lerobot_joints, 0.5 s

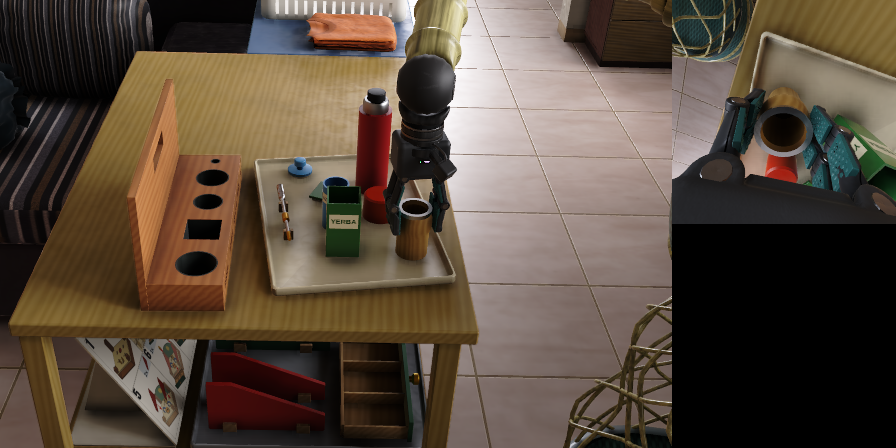R joints 101 28 71 120 92 74 -21, 578 20 77, 0 0 -100, 94 34 -1, 55. Torso joints 594. Camera 502 1185 838, 14 -82 -56, -98 -19 3
{"j1.pos": 101.4, "j2.pos": 28.5, "j3.pos": 71.1, "j4.pos": 119.8, "j5.pos": 92.5, "j6.pos": 73.7, "j7.pos": -20.8, "grip.pos": 49, "t1.pos": 593.5}

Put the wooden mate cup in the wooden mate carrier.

{"j1.pos": 105.4, "j2.pos": 29.4, "j3.pos": 74.6, "j4.pos": 119.5, "j5.pos": 98.3, "j6.pos": 77.1, "j7.pos": -21.3, "grip.pos": 44, "t1.pos": 594.6}
